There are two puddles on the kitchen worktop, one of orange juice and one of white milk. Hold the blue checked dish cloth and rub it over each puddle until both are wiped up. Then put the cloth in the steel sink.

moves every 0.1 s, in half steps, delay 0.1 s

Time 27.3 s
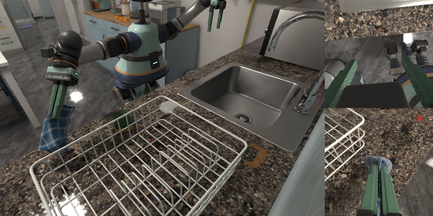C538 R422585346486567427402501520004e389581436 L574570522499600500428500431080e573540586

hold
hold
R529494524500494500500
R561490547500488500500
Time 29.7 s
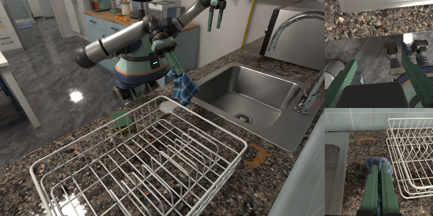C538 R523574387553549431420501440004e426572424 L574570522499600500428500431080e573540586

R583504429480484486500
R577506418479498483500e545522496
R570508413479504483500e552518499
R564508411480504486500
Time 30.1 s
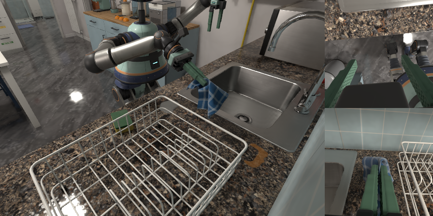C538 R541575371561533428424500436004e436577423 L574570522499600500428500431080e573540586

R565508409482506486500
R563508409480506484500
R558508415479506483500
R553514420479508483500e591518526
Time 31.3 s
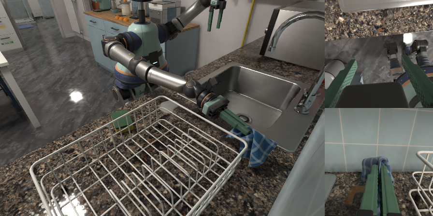C538 R564601341559516421420500441004e476589437 L574570522499600500428500431080e573540586

R494574504515500510500
R493572506516500513500
R495550507512500509500
R499522504505500504500
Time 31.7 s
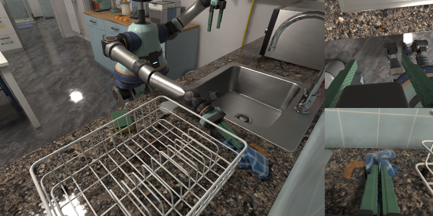C538 R562615342557528423420501440004e478592439 L574570522499600500428500431080e573540586

hold
hold
hold
hold
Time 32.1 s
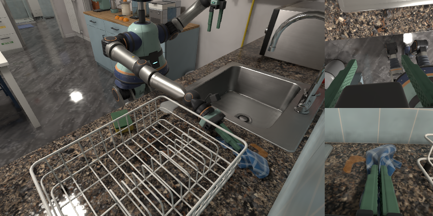C538 R562615342557529423420500440004e479592440 L574570522499600500428500431080e573540586

R495500496500504500500
R490500492500506500500e496498499
R488500491500506500500
R488500491500506500500
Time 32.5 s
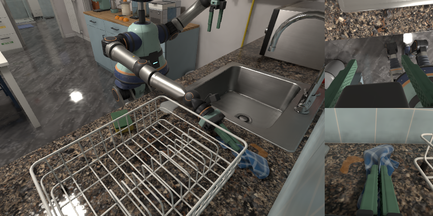C538 R560615341554529421417500444004e479592440 L574570522499600500428500431080e573541586

R500500500500500500500
R512500509500494500500
R521502517500488500500
R528500522500484500500
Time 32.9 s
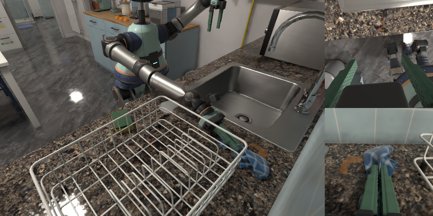C538 R563615342557529423420500440004e478592439 L574570522499600500428500431080e573540586

R524500520500484500500
R516498513500488500500
R502500501500498500500
R492500493500506500500
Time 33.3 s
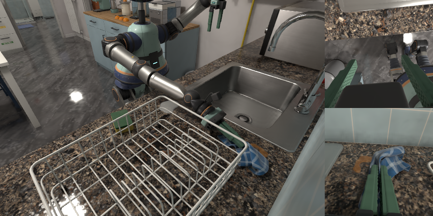C538 R566615345563529428424500434004e478592439 L574570522499600500428500431080e573541586

R479500483500514500500e500500500
R470500478500518500500e497500497
R473502481500514500500
R483502489500510500500
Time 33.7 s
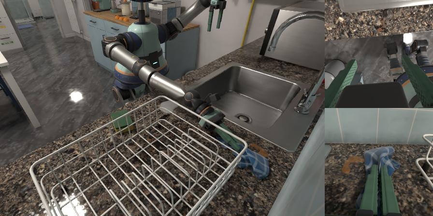C538 R561615341555529421418500443004e478592439 L574570522499600500428500431080e573540586

R497500497500502500500
R510498506500494500500
R522498515500488500500
R528500522500484500500
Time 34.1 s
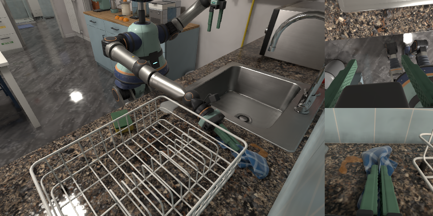C538 R563615343558529424421500439004e478592439 L574570522499600500428500431080e573540586

R531500525500480500500e503502503
R529500524500480500500e505502504
R523498519500486500500e501500503
R515498512497492501500
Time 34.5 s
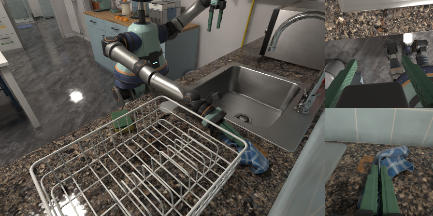C538 R568616347566529431428501431004e479592440 L574570522499600500428500431080e573541586

R503498503
R493500495500504500500
R484502485502510501500e502498501 Le501498503
R482500485500512500500e501506498
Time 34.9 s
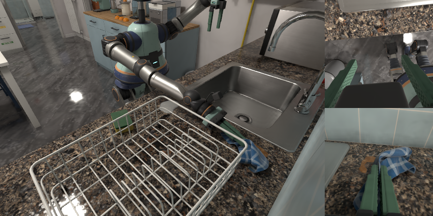C538 R567616346564529429426500433004e479592440 L574570522499600500428500431080e573540586

R484502485500510500500e501506498
R489498489500506500500e503496503
R498500499500502500500e500498500
R510500508500496500500e493500497
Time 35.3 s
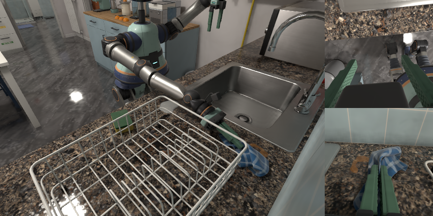C538 R565615344561529427423500436004e479592440 L574570522499600500428500431080e573540586

R519500518500488500500e496504494
R525500525500482500500e497502497
R532500529500478500500e499500502
R533498532500478500500e502500505
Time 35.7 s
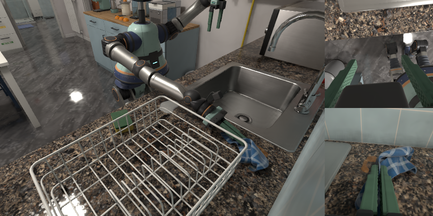C538 R570616350570529435432500427004e478592440 L574570522499600500428500431080e573541586

R532496534498484499500e509504505
R529496530498490499500e510502508
R523504524e510506506
R514506514e506506502
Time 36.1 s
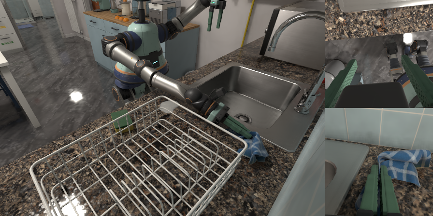C538 R576616356575529441438500421004e480593441 L574570522499600500428500431080e573540586

R500498500e501500498
R489498489e497496497
R480502479500504500500e495500492
R472500472500508500500e490502487
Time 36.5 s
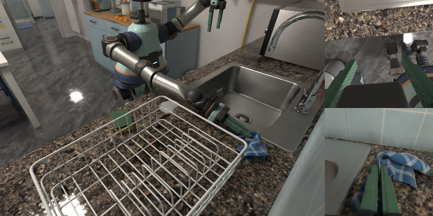C538 R575615354575529440437500422004e480593441 L574570522499600500428500431080e573541586

R474500477502508501500e493500491
R483500483502508501500e498496499
R493500491500506500500e503496499
hold
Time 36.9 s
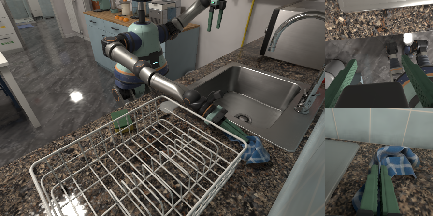C538 R571615350571529436433500426004e479592440 L574570522499600500428500431080e573540586

hold
hold
R506500507500496500500
R512500513500492500500
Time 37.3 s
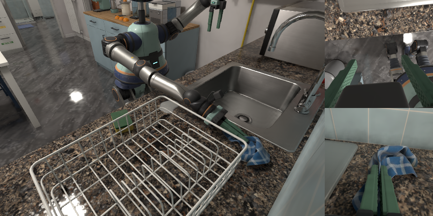C538 R571615351572529437434500425004e478592439 L574570522499600500428500431080e573540586

R520500521500492500500
R525500525500492500500
R524500522500494500500
R516502515
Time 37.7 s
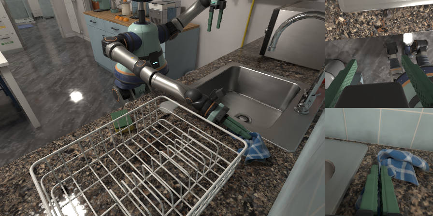C538 R576615355575529440438500422004e480593441 L574570522499600500428500431080e573540586

R505500504
R494500493
R483500483500502500500
R475502475500506500500
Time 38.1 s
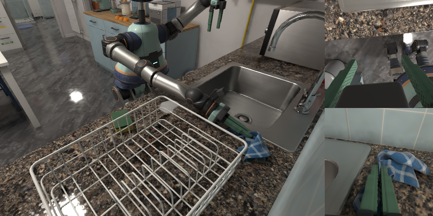C538 R574615354574529440437500422004e480593441 L574570522499600500428500431080e573540586

R469502469500514500500e493502491
R466500465500520500500e494500493
R464502465502524501500e496494499
R462502466502524501500e501496498
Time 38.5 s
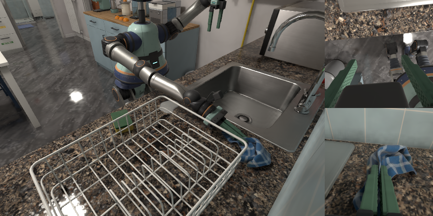C538 R567616347565529430427499432004e479592440 L574570522499600500428500431080e573540586

R460500465501526498500e501500498
R466498472501522498500e497496501
R477500482500514500500e502498501
R487498490500508500500e504500501
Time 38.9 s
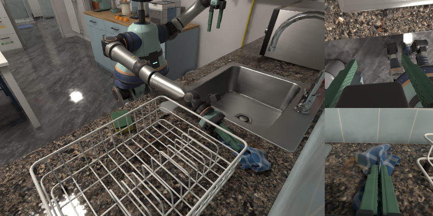C538 R561615341555529422418500442004e478592439 L574570522499600500428500431080e573540586

R498502499500502500500
R508502507500496500500
R520500514500488500500
R527498519500484500500
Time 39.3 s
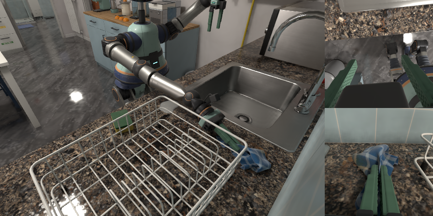C538 R563615343559529425421500439004e478592439 L574570522499600500428500431080e573540586

R531498525500482500500
R529498524500482500500e501498503
R521498519500486500500e504502501
R514496514500490500500e496500494
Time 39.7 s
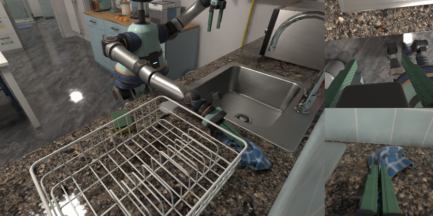C538 R568615348566529431428500431004e479592440 L574570522499600500428500431080e573540586

R499500515508494507500
R486502518516498515500
R481500523514500514500
R478502524509500510500
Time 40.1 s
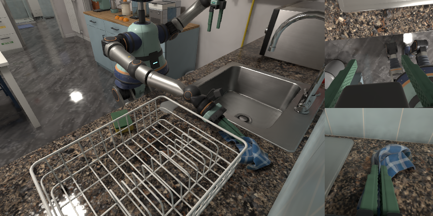C538 R566615352565540435430500429004e471590434 L574570522499600500428500431080e573540586

R473502526508500507500
R471496532508498507500
R464480538506500507500
R456460543505502504500
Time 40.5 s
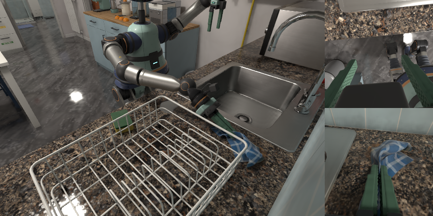C538 R560613358563546437429500429004e458588427 L574570522499600500428500431080e573540586

R454440542
R457428539502504501500
R460424538
R460424538500504500500
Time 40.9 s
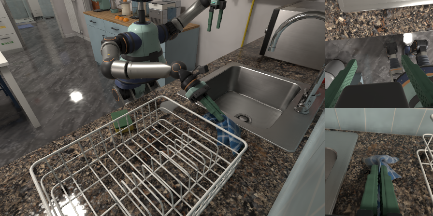C538 R550599366561546436427500431004e445582424 L574570522499600500428500431080e573540586

R461430534500504500500
R465436529
R480460518502502501500
hold
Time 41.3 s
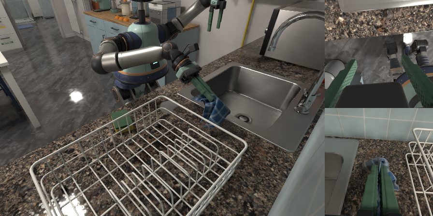C538 R543586372559546434425501433004e439577423 L574570522499600500428500431080e573540586

hold
hold
hold
hold
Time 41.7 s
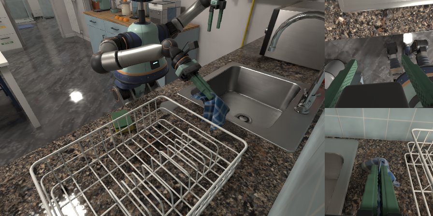C538 R543586372559547434425501433004e439577423 L574570522499600500428500431080e573540586

hold
hold
hold
hold
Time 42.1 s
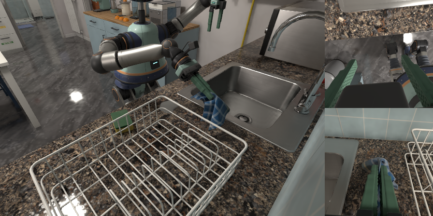C538 R543586372559547434425501433004e439577423 L574570522499600500428500431080e573540586

hold
hold
hold
hold
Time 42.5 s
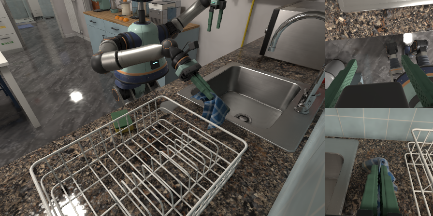C538 R543586372559547434425501433004e439577423 L574570522499600500428500431080e573540586

hold
hold
hold
hold
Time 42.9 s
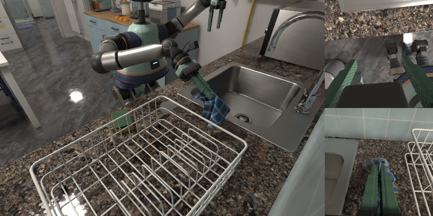C538 R543586372559547434425501433004e439577423 L574570522499600500428500431080e573540586

hold
hold
hold
hold
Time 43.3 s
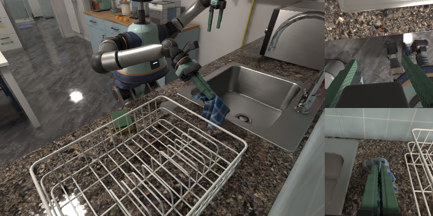C538 R543586372559547434425501433004e439577423 L574570522499600500428500431080e573540586

hold
hold
hold
hold
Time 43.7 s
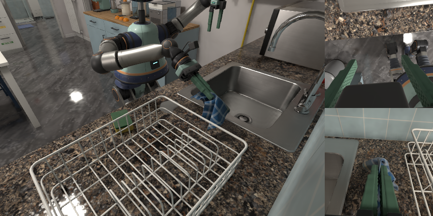C538 R543586372559547434425501433004e439577423 L574570522499600500428500431080e573540586

hold
hold
hold
hold
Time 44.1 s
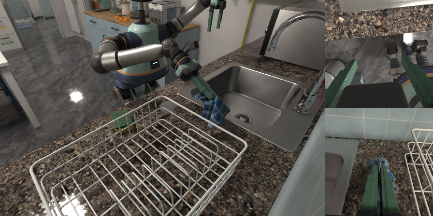C538 R543586372559547434425501433004e439577423 L574570522499600500428500431080e573540586

hold
hold
hold
R531484486488500491500
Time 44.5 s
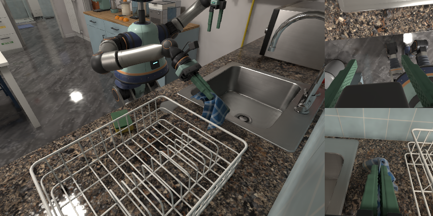C538 R543586372559547434425501433004e439577423 L574570522499600500428500431080e573540586

R563470471479500483500
R582468459474498477500
R582470450473496475500
R575482445476492478500
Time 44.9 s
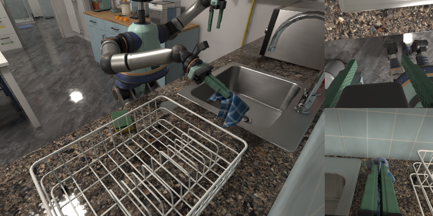C538 R559580364566526429426501432004e452580425 L574570522499600500428500431080e573540586

R568494441482486480500
R555510446485486483500
R537528461490490492500
R523536474495492496500
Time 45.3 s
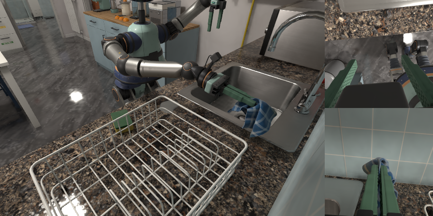C538 R571583354574512434433501426004e466583431 L574570522500600500428500431080e573540586

R514526482
R512524485498498499500
R509532488
R503556493501500503500
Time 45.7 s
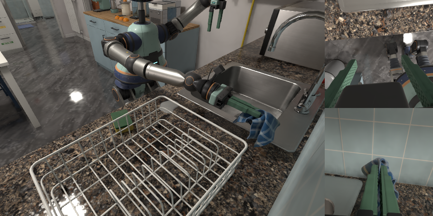C538 R574589351576510436435500424004e474584435 L574570522499600500428500431080e573540586

R500582496506500507500e518532514
R498584499511500511500e521530517
R497578503512500513500e521522517
R495574507513498516500e521516517
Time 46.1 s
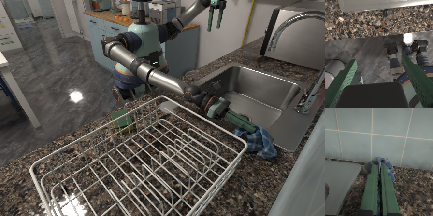C538 R573607350575520436435501424004e477590438 L574570522499600500428500431080e573540586

R495564509511500515500
R498538506507500509500
R497512501
hold
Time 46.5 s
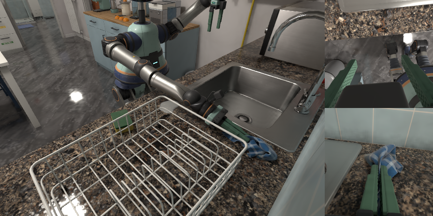C538 R572615352573529438435501424004e479592440 L574570522499600500428500431080e573540586

hold
R505498504500498500500
R509498510500496500500
R512500513
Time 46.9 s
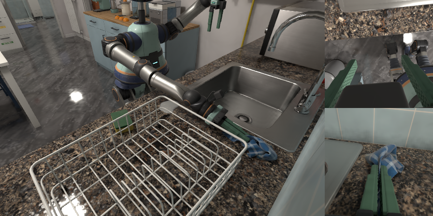C538 R573615353574529439436501423004e479592440 L574570522499600500428500431080e573540586

R516500515500496500500
R516500515
R509500510
R502500501
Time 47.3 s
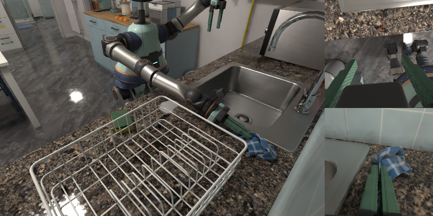C538 R576615355575529440438501422004e480592441 L574570522499600500428500431080e573540586

R492500493
R483502483500504500500
R475502475500508500500e493502491
R475500475500510500500e494500493
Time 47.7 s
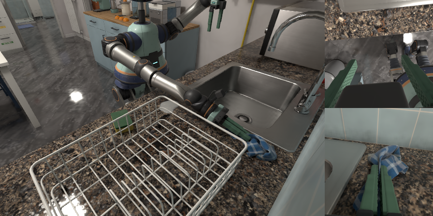C538 R573615352573529438435500424004e479592440 L574570522499600500428500431080e573540586

R475500475500514500500e507500505
R482500480500514500500e509498505
R489504489e504500500
R497500497e498500495
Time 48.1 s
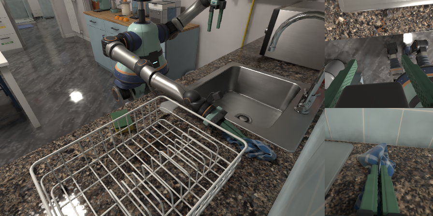C538 R569616348568529433429501429004e480592441 L574570522499600500428500431080e573540586

R506498507500496500500e491498490
R517498517500490500500e491498495
R521500523500486500500e499504497
R524498526500486500500e507504503
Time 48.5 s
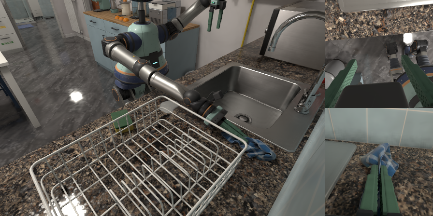C538 R572615351572529437434501425004e479592440 L574570522499600500428500431080e573540586

R525500525499490502500
R520500521
R513502511500498500500
R502500501
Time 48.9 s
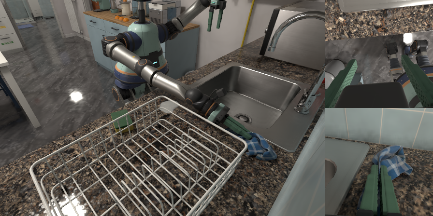C538 R576615355575529440438500422004e481592441 L574570522499600500428500431080e573540586

R492500493
R484500485500502500500
R480500479500504500500
R483500483500506500500e493500491
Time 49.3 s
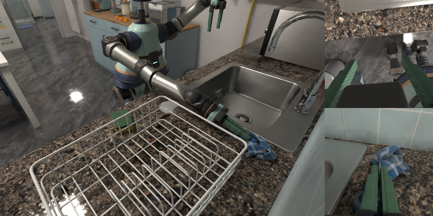C538 R573616353574529439437500423004e480592440 L574570522499600500428500431080e573540586

R489498489502506501500e488496491
R490500503508504507500e472488478
R484500513513502516500e458478469
R478500519513500516500e449480465
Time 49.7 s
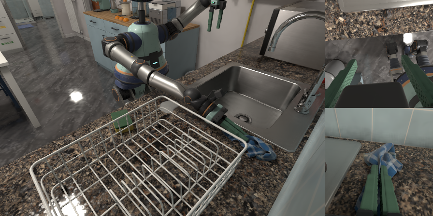C538 R570615352570536438434500425004e474590436 L574570522499600500428500431080e573540586

R478500524509500510500e446486466
R475500525508500507500e445484470
R473500530508500507500e445484475
R463484535507500505500e438474472
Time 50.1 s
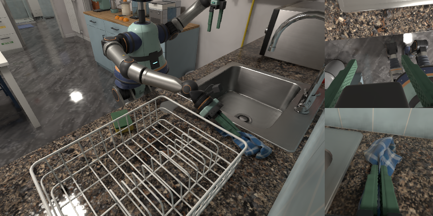C538 R564615359567545441434500425004e463586429 L574570522499600500428500431080e573540586

R454462540505504504500e428466474
R449446538503506503500
R453432533502506501500
R452426531502508501500
